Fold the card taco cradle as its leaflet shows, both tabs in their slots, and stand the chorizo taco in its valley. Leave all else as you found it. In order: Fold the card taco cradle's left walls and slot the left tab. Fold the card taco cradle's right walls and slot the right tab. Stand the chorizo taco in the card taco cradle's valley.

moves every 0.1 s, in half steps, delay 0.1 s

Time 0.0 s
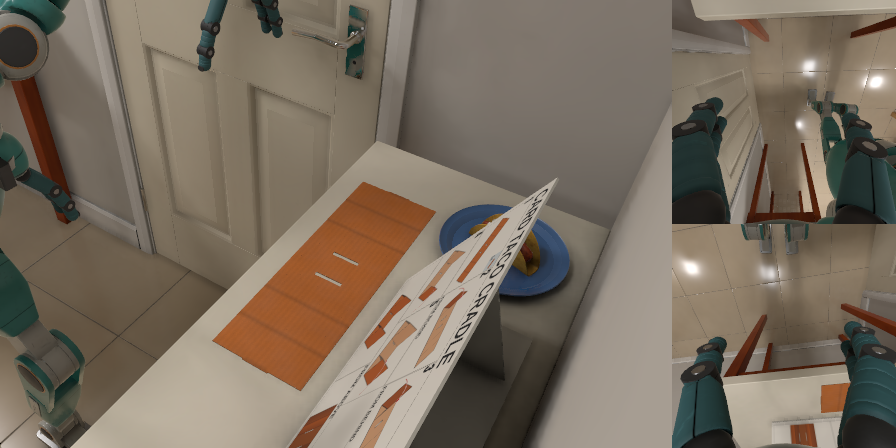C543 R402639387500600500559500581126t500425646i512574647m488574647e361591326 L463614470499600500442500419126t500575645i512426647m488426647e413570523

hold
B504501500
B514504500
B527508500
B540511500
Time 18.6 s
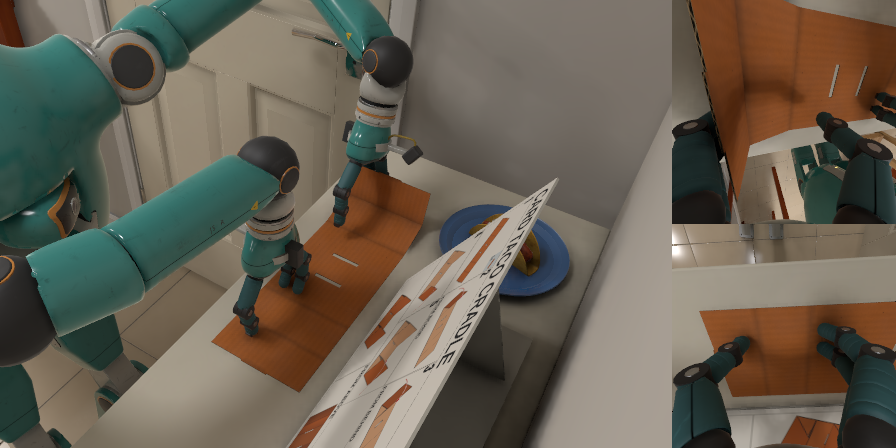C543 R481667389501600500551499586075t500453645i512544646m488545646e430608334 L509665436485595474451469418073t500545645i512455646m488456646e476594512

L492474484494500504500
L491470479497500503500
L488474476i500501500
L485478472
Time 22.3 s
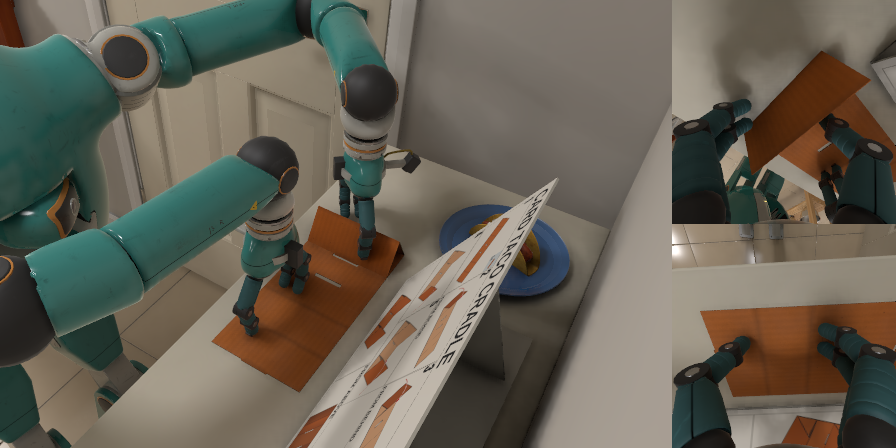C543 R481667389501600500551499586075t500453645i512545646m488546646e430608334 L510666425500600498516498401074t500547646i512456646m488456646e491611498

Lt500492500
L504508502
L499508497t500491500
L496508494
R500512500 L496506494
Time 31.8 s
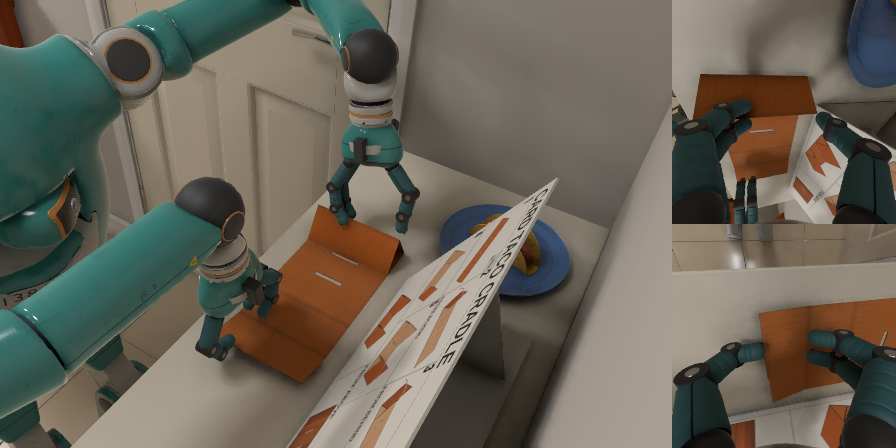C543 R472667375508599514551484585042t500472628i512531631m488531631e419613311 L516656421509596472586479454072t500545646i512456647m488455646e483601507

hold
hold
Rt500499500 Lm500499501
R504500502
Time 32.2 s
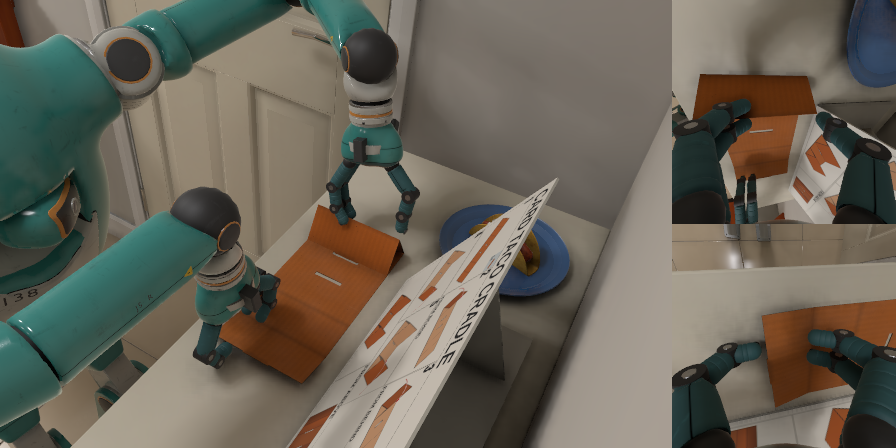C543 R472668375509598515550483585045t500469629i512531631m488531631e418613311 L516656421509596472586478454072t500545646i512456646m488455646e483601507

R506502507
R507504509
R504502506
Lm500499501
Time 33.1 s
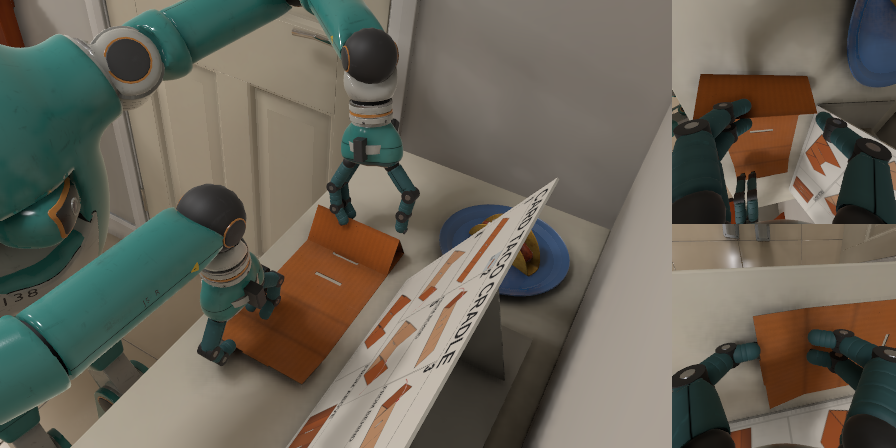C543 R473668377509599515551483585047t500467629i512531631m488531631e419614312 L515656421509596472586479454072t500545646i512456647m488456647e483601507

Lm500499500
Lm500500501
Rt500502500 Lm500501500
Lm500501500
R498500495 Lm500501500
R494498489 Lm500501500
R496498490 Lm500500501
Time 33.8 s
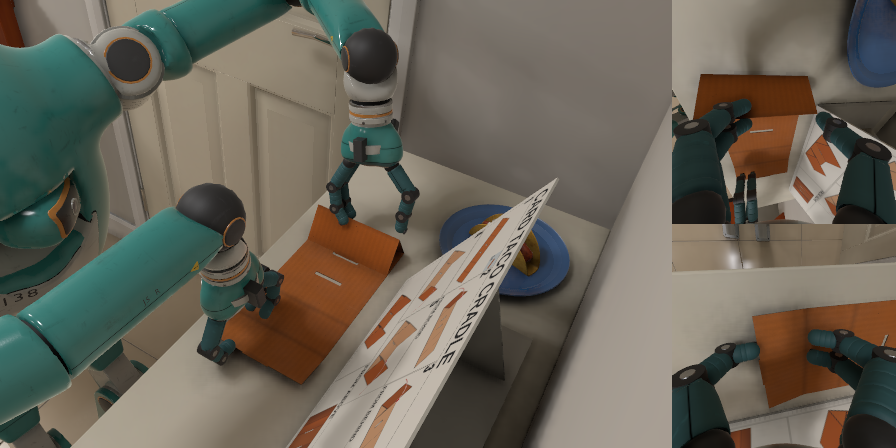C543 R473668377509598515550483585046t500468630i512531631m488531631e419614312 L515656421509596472586479454072t500545646i512456647m488456647e483601507

Li500493500m500500501
Rt500499500 Lm500501500
Lm500501500
R501500498500498500500 Lm500501500
R501502498e498494499 Lm500501500
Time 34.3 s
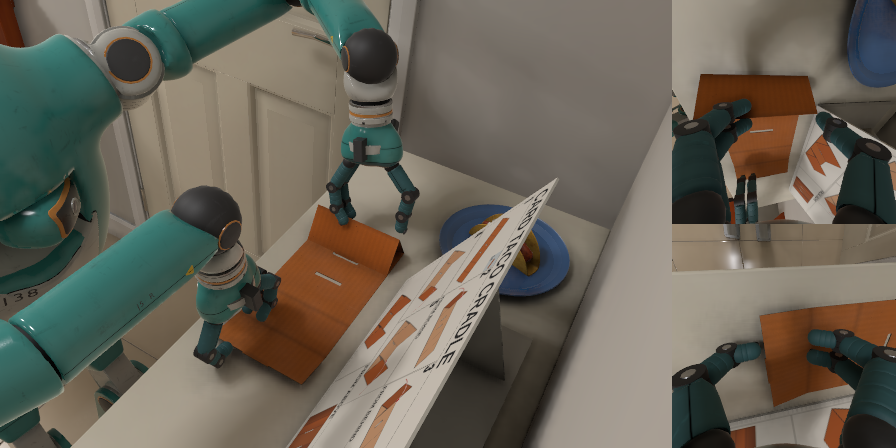C543 R472668376509598515550483585046t500468629i512531631m488531631e418614311 L515656421509596472586479454072t500545646i512456646m488456646e483601507

R503504499
R506506507
R507508514 Lm500501500
hold
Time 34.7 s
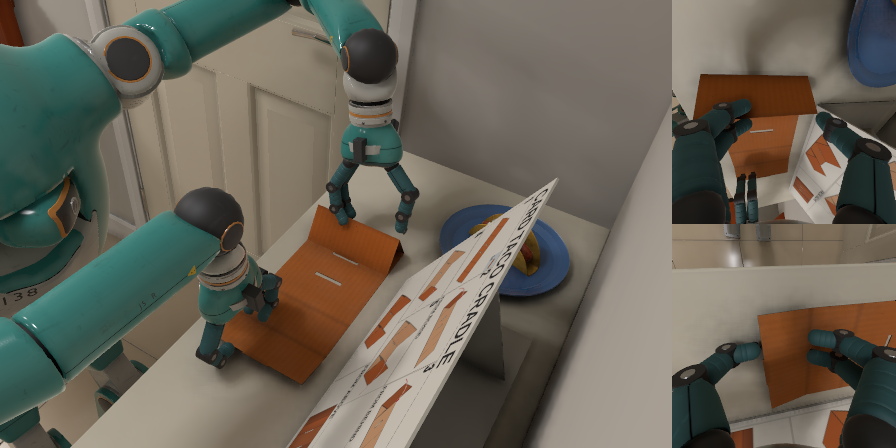C543 R473669376509598515550483585046t500468629i512531631m488531631e418613311 L515656421509596472586479454072t500545646i512456646m488456646e483601507

hold
Rt500502500
Lm500501501
R502498501
R502486501t500502500 Li500492501
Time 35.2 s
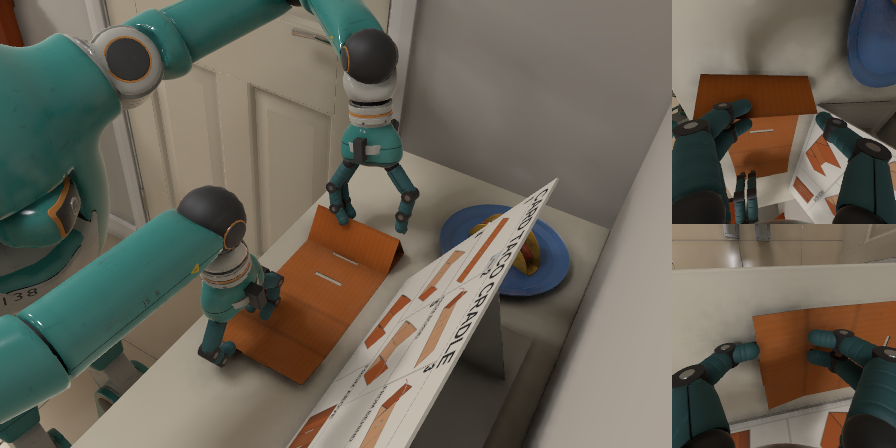C543 R473669377509598515550483585047t500467630i512531631m488531631e419613312 L515656421509596472586479454072t500545646i512456646m488456646e483601507

R503474503499500502500t500503499 L500512500
R507466509494500504500
R511460515488500508500 L498510499
R514458523483500510500
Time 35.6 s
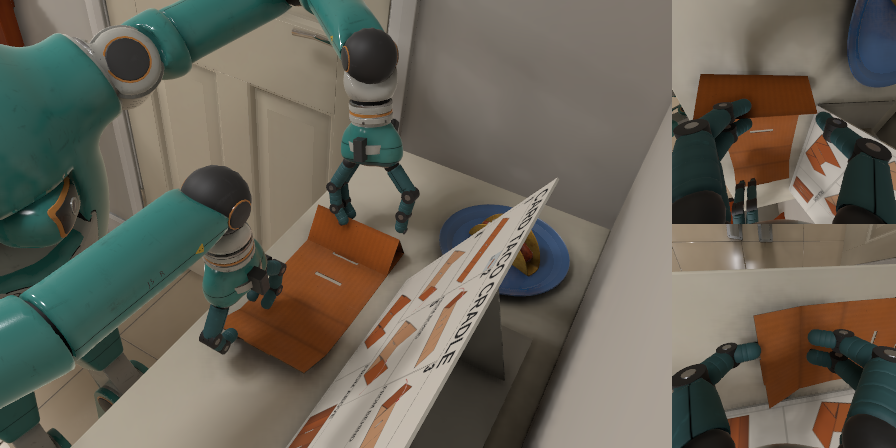C543 R474662378507599512550486585046t500468629i512531631m488531631e420610314 L515656421509596472586479454072t500545646i512456647m488456647e483601507

R517458528480500511500t500501500
R520462532480500511500
R523468535480500511500
R524472538480500511500
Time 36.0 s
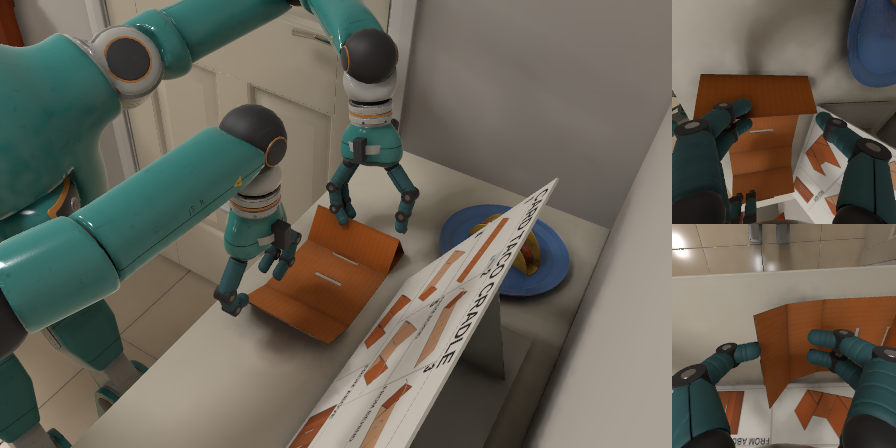C543 R478653384498600498551503586046t500468629i512531631m488531631e427602329 L515656421509596472586479454072t500545646i512456647m488456647e483601507

R523478539481500510500 Li500492500
R523482539484500508500 Lm500501500
R524488538486500507500
R515498526
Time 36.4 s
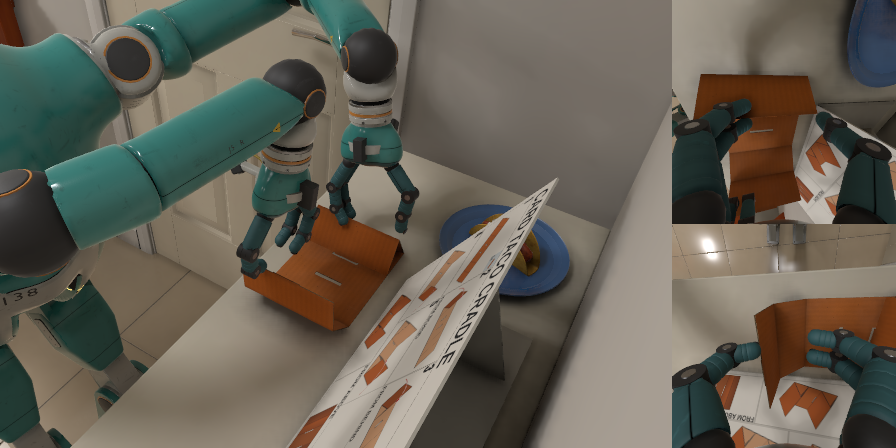C543 R482648392490598485550518585046t500468629i512531631m488531631e432598350 L515656421509596472586479454071t500545646i512456647m488456647e483601507

R505508509
R496518490 L501510498i500491500
R490526481e499506465
R490528481505500498500e495506453
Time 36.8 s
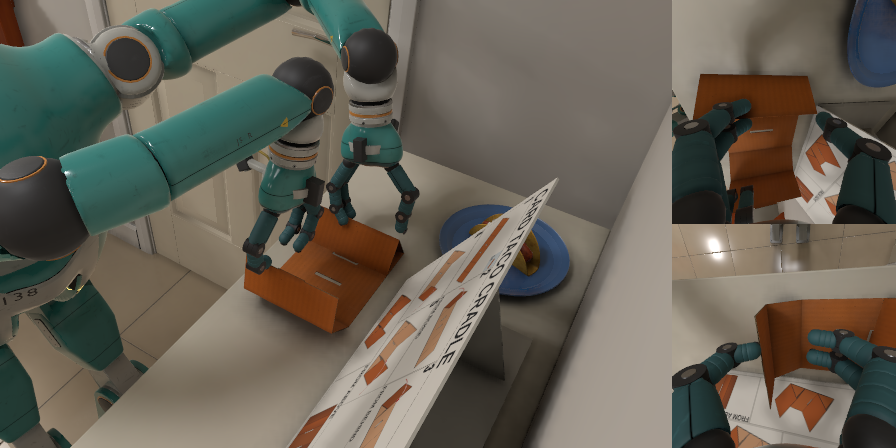C543 R483651393489598483550521584046t500468629i512531631m488531631e433598356 L515656421509596472586479454072t500545646i512456646m488455646e483601507

R492528484511500494500t500500499
R494526487515500491500t500500499
R497524492519500490500t500499500
R499520497522500487500t500500501 Lm500502500
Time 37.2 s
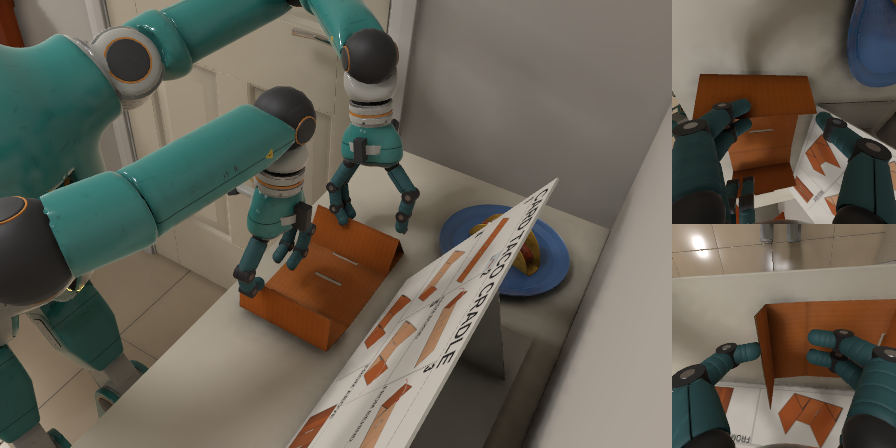C543 R481656390494599491550511586046t500468628i512531631m488531631e432601344 L515656421509596472586479454072t500545646i512456646m488455646e483601507

R502514501522500487500
R505504504522500487500
R506500507520500489500
R507502509516500492500 Lm500503501
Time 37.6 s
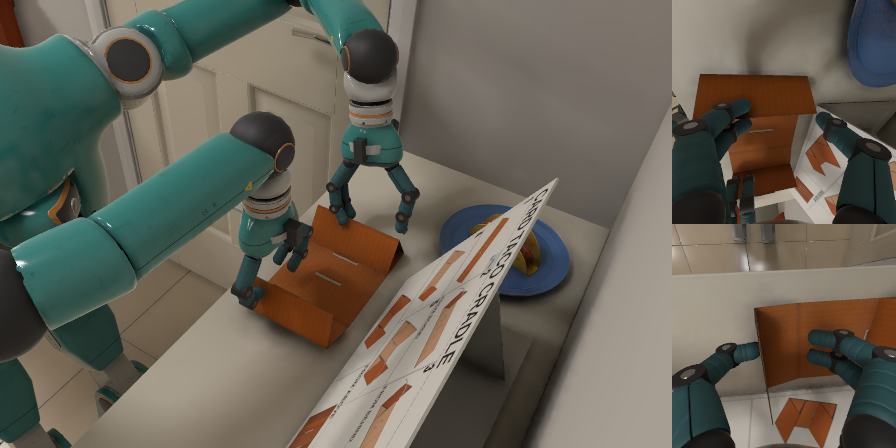C543 R482658391504600508550491586046t500468629i512531631m488531631e429605333 L515656421509596472586479454072t500545646i512456646m488455646e483601507

R506508511513500494500
R507514514508500497500t500501501 Li500492501
R509518515 L500512500
R507514509 Lm500503500
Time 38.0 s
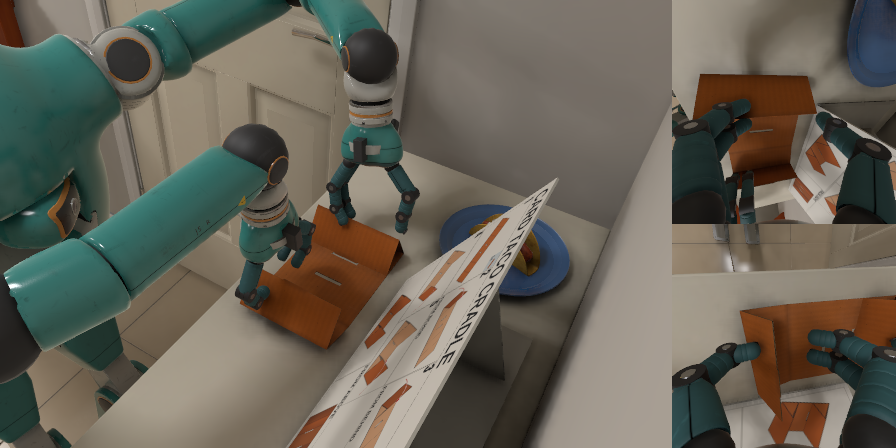C543 R483660394508598515550483585046t500468630i512531631m488531631e428608329 L515656421509596472586479454072t500545646i512456647m488455647e483601507

Rt500500501 L500510500
R502502501 Lm500503500
hold
hold
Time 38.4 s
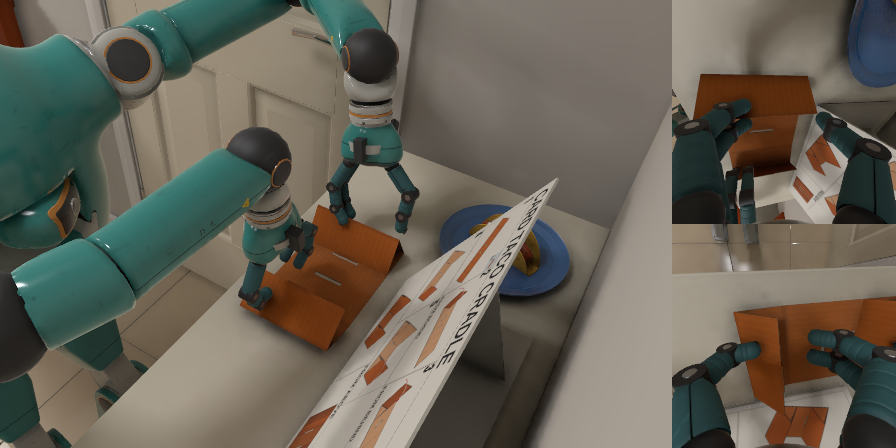C543 R483662394508598515550483585046t500468631i512531631m488531631e429609330 L515656421509596472586479454072t500545646i512456647m488456647e483601507

hold
Li500492500
R504502502
hold
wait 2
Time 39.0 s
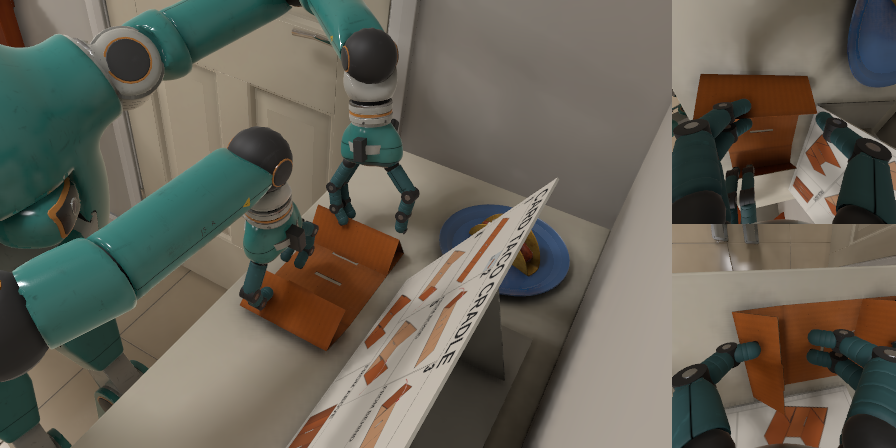C543 R484662395508598515550483585046t500468631i512531631m488531631e429609331 L515656421509596472586479454072t500545646i512456647m488456647e483601507

R496492490501500498500t500497504i500504504m500504504
R490486481503500497500t500496504i500505505m500505505
R488492476505500498500t500491511i500507509m500507509e484494465
R487504478505500498500t500492508i500503504m500503504 Lm500504500
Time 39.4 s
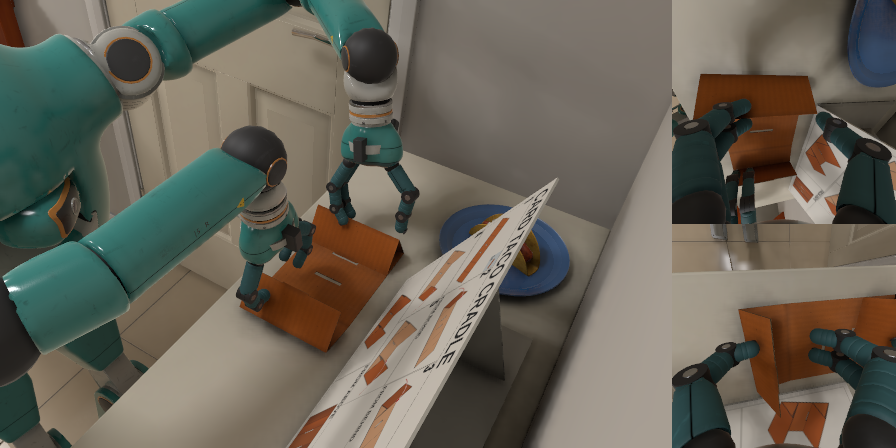C543 R483660392510598516550481585052t500465634i512534634m488534634e428609328 L515656421509596472586479454072t500545646i512456647m488456647e483601507

R492512484505500498500t500489510i500503508m500503508
R497516492508500497500t500496505i500502507m500503507
R500518500508500497500t500500502i500504506m500504506 L500512500
R503518503508500497500i500504503m500504503
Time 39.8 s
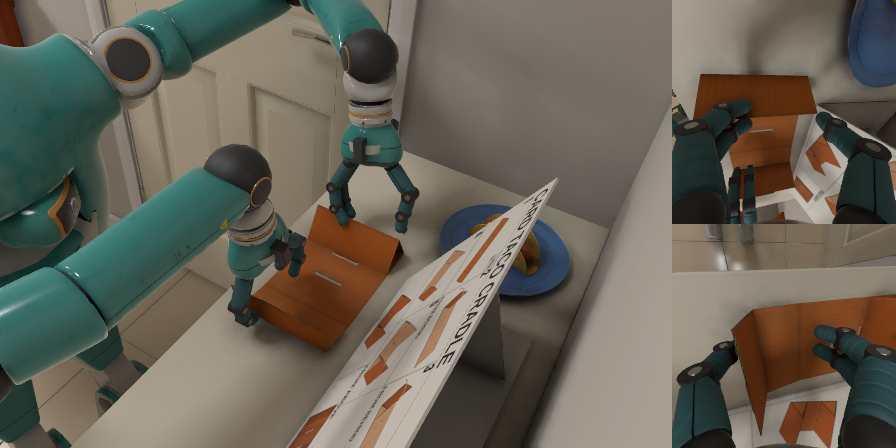C543 R481662389512597521549476584070t500453645i512540643m488540643e425610321 L515656421509596472586479454072t500545646i512456646m488456647e483601507

R507512509506500496500 L500510500
R512504513503500497500t500499500i500501501
R516496515503500497500
R520488515505500498500 Li500491501
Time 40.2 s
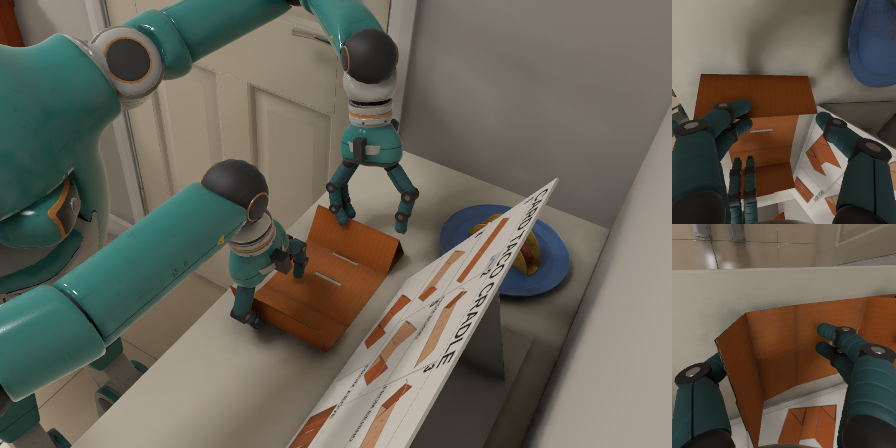C543 R482664391514596525549471583074t500453645i512544646m488544646e424613321 L515656421509596472586479454071t500545646i512456646m488456646e483601507

R524480514508500497500t500505500 L501510498
R526474515509500495500t500509501
R529472520t500512501 Lm500503500
R531474525t500515501 Li500491500
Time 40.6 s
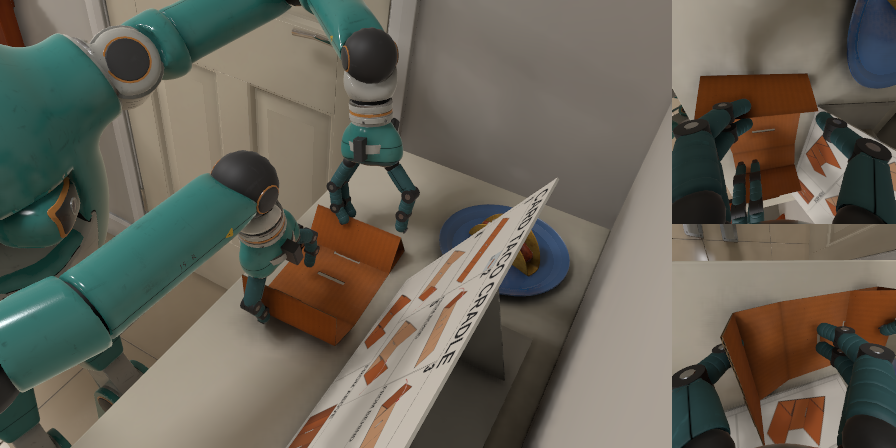C543 R486660393516595528548467581082t500445645i512544646m488544646e425612323 L516656421509596473586479454072t500545646i512456647m488456647e483601507

R533480526t500515500
R530482523501498498500t500509500
R527486524500492496500
R524492525498484495500t500502500
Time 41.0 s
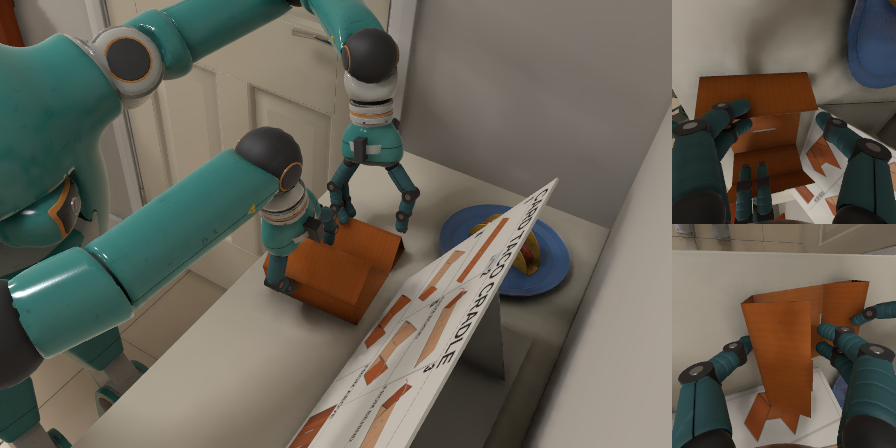C543 R492655398517594530547466581068t500459645i512544646m488544646e429610330 L516656421509596472586479454072t500545646i512455646m488456646e483601507

R518498525497476492500 Li500492501
R514502523494470489500t500499500
R512506518491466490500t500498500
R507510514488466493500t500497500 Li500493501
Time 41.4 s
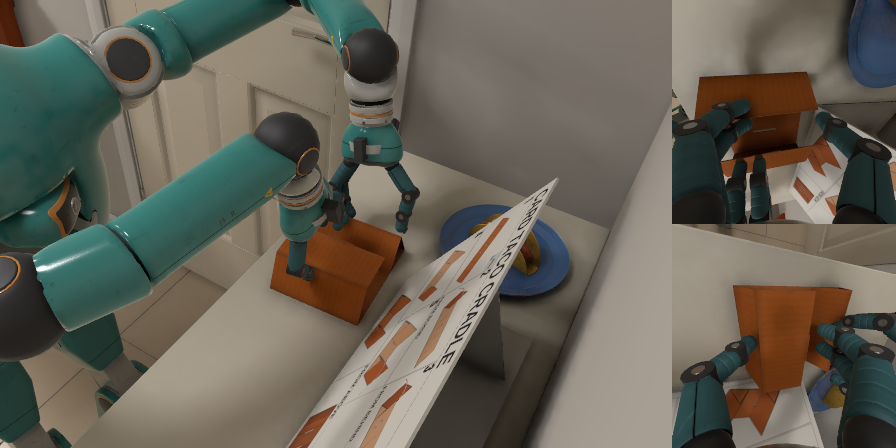C543 R496654404517594530531466589067t500460646i512544646m488544646e431610337 L516656421509596472586479454072t500545646i512455646m488456647e483601507

R505512509484466496500t500497500
R505512504484466498500t500497500e507486535
R504512500480468501500t500497500
R502512496479472504500
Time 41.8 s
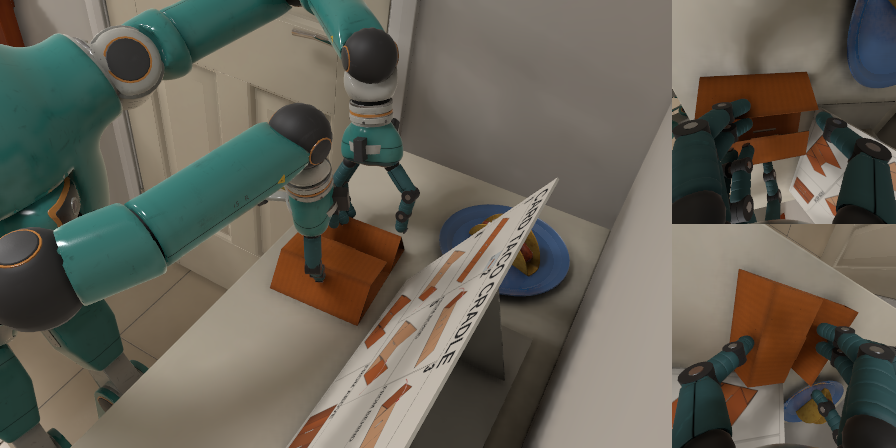C543 R497656406513596523505476597070t500457646i512544646m488544646e433608345 L516656421509596472586479454072t500545646i512455646m488456647e483601507

R497514497477476508500t500498500
R493518495477480510500
R491520494478484511500
R492520493483490510500
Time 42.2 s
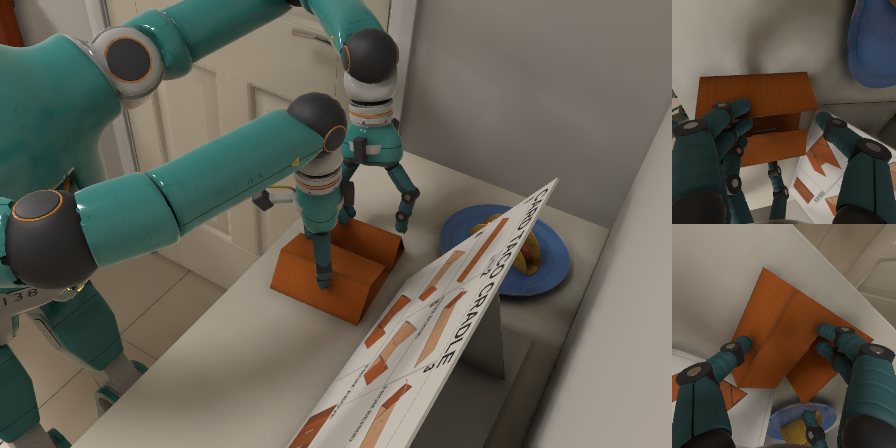C543 R497659404504600508486492599073t500454646i512544646m488544646e434607356 L516656421509596472586479454072t500545646i512456646m488456647e483601507

R493518491490494504500 Li500493501
R496516490
R496516490t500501500
R497514492
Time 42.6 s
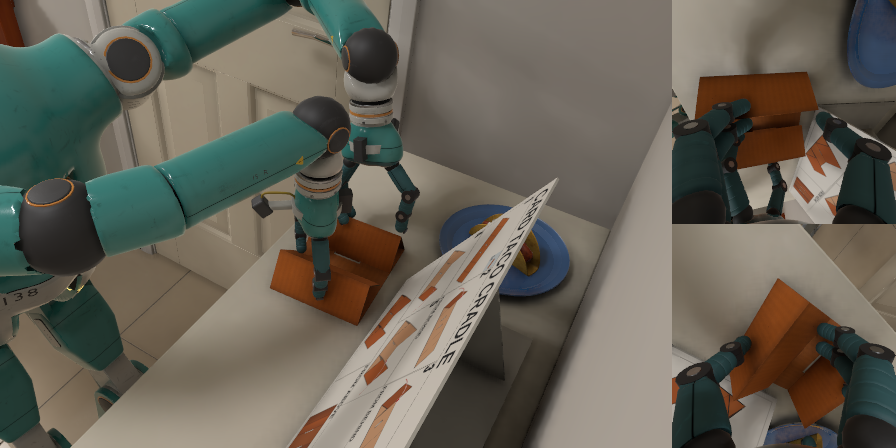C543 R495663402500600500481500598073t500454646i512544647m488544646e435608359 L516656421509596472586479454072t500545646i512456646m488456647e483601507

R497508492 Li500494501
R497502492
R496502490
R496502490
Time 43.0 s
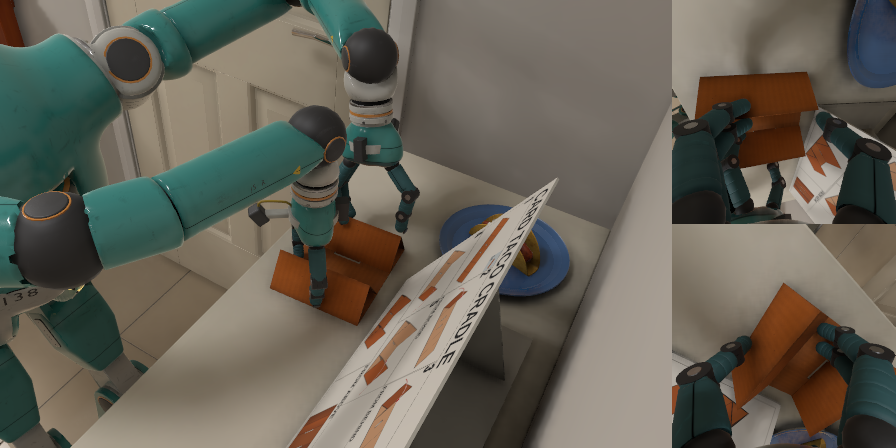C543 R494665401500600500481500598072t500455646i512544646m488544646e434609356 L515656421509596472586479454072t500545646i512456646m488456647e483601507

R497500490
R497500492
hold
R499502497
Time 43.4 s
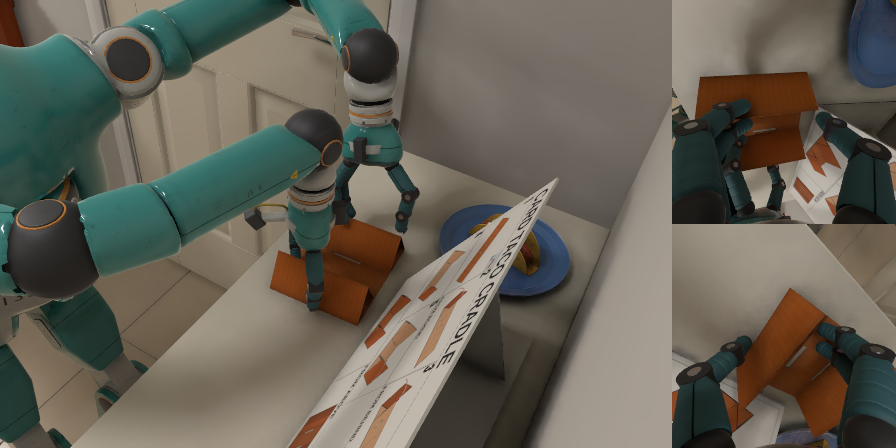C543 R493665399500600500481500598073t500455646i512544646m488544646e434609353 L515656421509596472586479454072t500545646i512456646m488456647e483601507

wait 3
Lm500502500
hold
R499504497
R498504495 Li500495501
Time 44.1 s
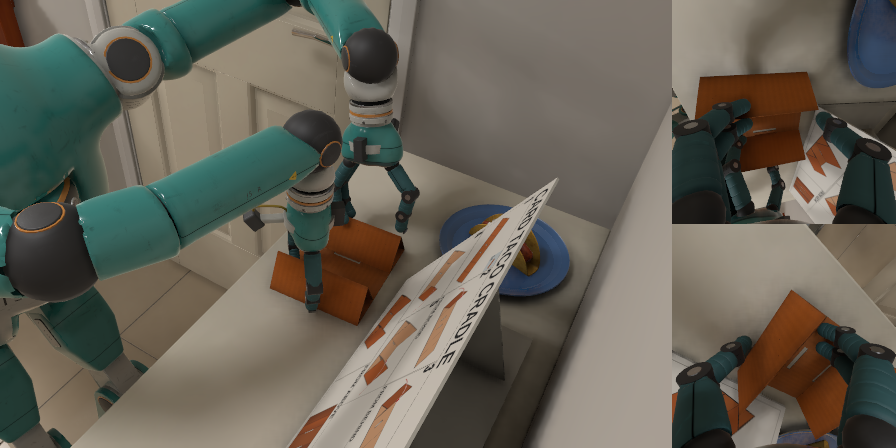C543 R493665399500600500481500598073t500455646i512544646m488544646e434609353 L515656421509596472586479454072t500545646i512456646m488456647e483601507

R499504493
R500502496
hold
R501502498
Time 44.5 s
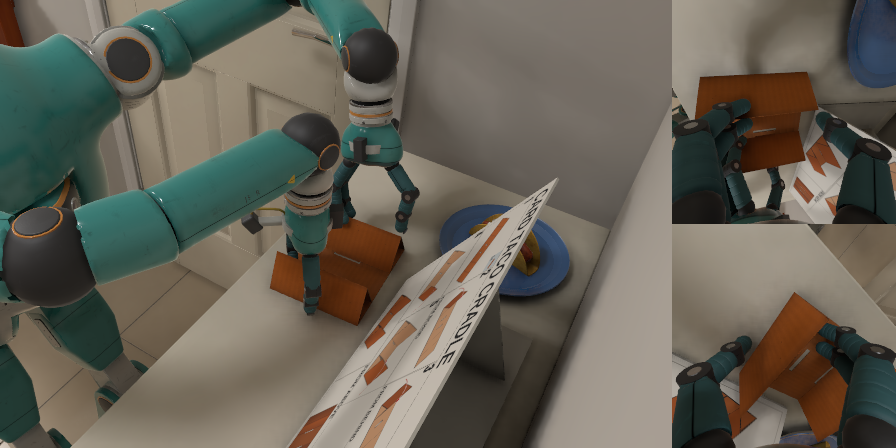C543 R492665398500600500481500598073t500455646i512545646m488544646e434609351 L515656421509596472586479454072t500545646i512456646m488456647e483601507

Ri500498500
hold
hold
Ri500498501
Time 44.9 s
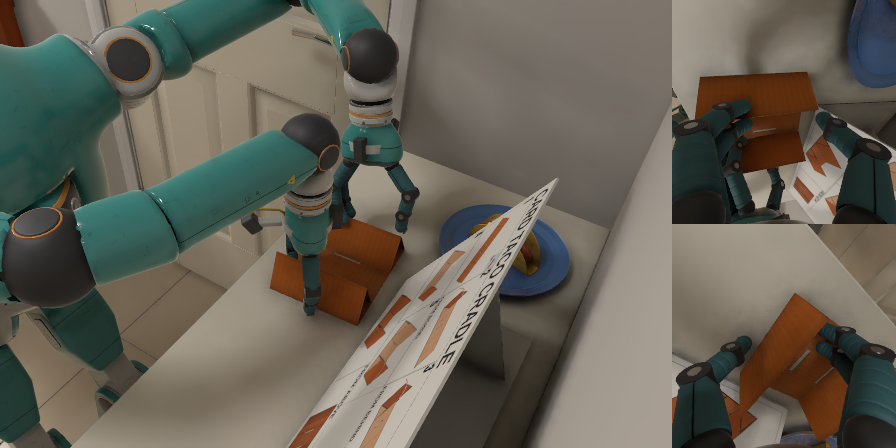C543 R492665398500600500481500598073t500455646i512544646m488544646e434609351 L515656421509596472586479454072t500545646i512456647m488456647e483601507

hold
R504500502
R506502507499496502500
R507502509
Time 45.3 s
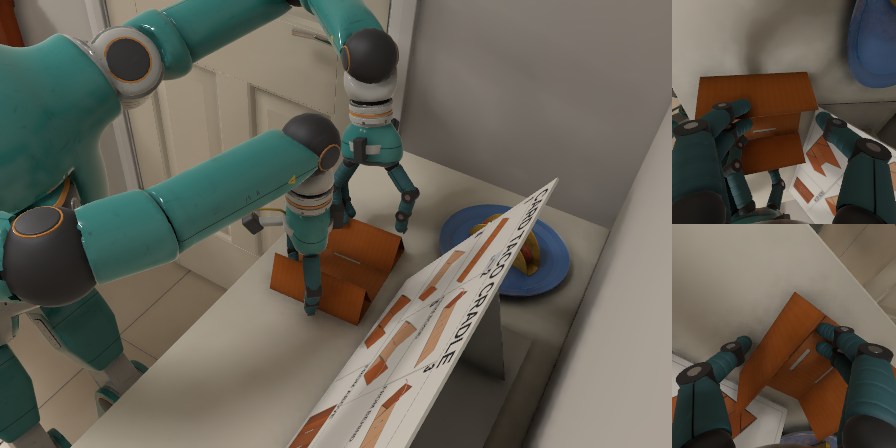C543 R492665398500600500481500598072t500455646i512543647m488544646e434609351 L515656421509596472586479454072t500545646i512456647m488456647e483601507

R507502509500496500500i500499500
R506504507
R506504507500496500500i500500499
R507502505
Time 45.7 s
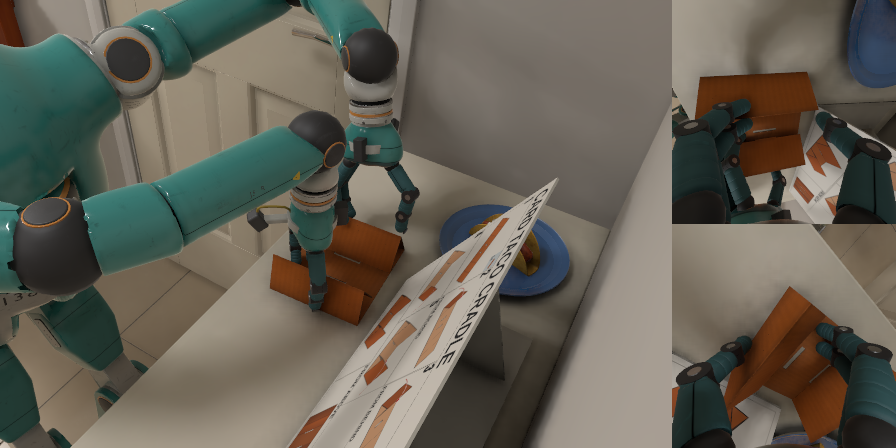C543 R494666400499600500478500598072t500455646i512543647m488544646e435610355 L515656421509596472586479454072t500545646i512456647m488456647e483601507

R506502507
R504502506501498498500 Lm500501500
hold
Li500496501
